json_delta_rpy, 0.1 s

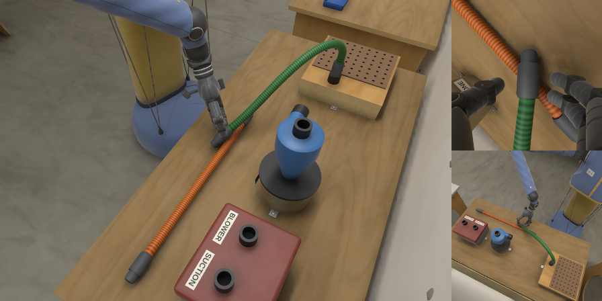R 735 -278 68, 51 -7 -86, -72 52 -46, 66, tips 0 -45 176, 15 44 178, -15 44 178. Base. Camera 1300 -775 904, -45 42 -79, 67 74 1

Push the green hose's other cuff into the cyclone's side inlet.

{"arm": {"position": {"x": 3.4, "y": -0.9, "z": -5.7}, "grip": 0.37, "thumb": {"thumb_x": 0.0, "thumb_y": 1.1, "thumb_z": 0.0}, "index": {"index_x": 0.0, "index_y": -1.0, "index_z": 0.0}, "middle": {"middle_x": 0.0, "middle_y": -1.0, "middle_z": 0.0}}}
